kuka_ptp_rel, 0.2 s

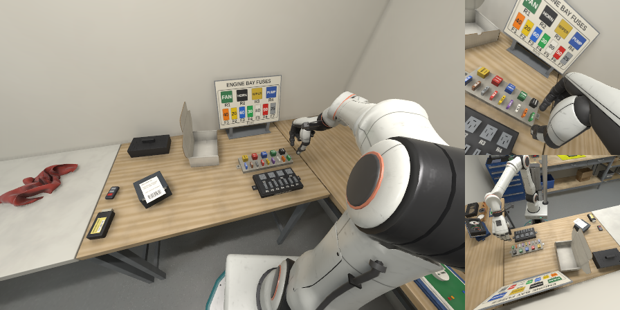R joints 23 2 107 16 52 -67, 597 -127 152, -2 0 -100, 97 23 -2, 21, tips 21 37 177, 22 97 178, 9 62 105, -14 57 94, -30 55 85. Torso joints 430. Base. Camera 23 158 641, 72 2 -69, 3 -100 0

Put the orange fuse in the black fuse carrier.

PTP_REL {A1 -1.51, A2 2.39, A3 0.62, A4 2.31, A5 -3.35, A6 -0.69}
